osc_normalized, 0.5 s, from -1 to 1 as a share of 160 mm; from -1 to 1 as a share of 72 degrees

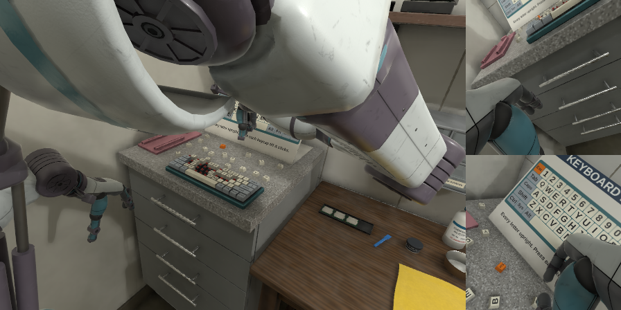R 679 -63 947, 0 0 -100, 100 5 0, 10, tips 24 36 133, 26 78 135, 9 54 93. L 292 200 782, 2 2 -100, -100 1 -2, 119, tips 22 14 152, 30 -130 154, 6 -130 154. Base. Camera -162 -305 1332, 84 28 -47, 35 -93 7

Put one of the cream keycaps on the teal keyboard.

[0.046, -0.093, -0.147, 0.002, 0.004, -0.071, 0.84, 0.000, 0.008, 0.001, 0.001, 0.008, 0.005, -0.001, 0.006, -0.002, 0.000, 0.000, 0.000, 0.000, 0.000, 0.000, -1.00, 0.000, 0.000, 0.000, 0.000, 0.000, 0.000, 0.000, 0.000, 0.000, 0.000, 0.000, 0.000]
